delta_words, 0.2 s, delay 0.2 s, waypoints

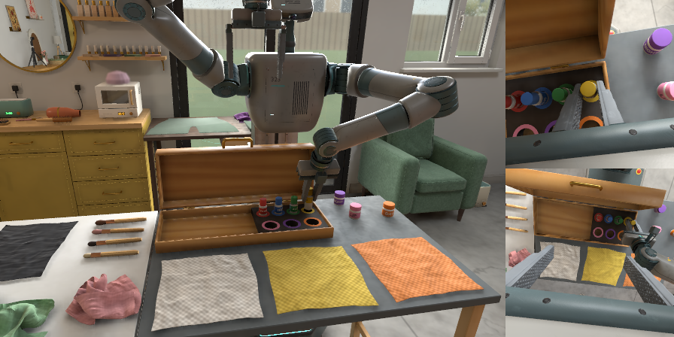R 9 89 984, 0 100 0, 99 0 16, 128. L 205 517 1073, -7 90 42, 99 0 17, 27. Base. Camera 600, 0 36 93, 100 -1 0

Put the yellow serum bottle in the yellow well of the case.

R right 0 tipaway 0 L down 12 tipaway 0 close 8 B500500500
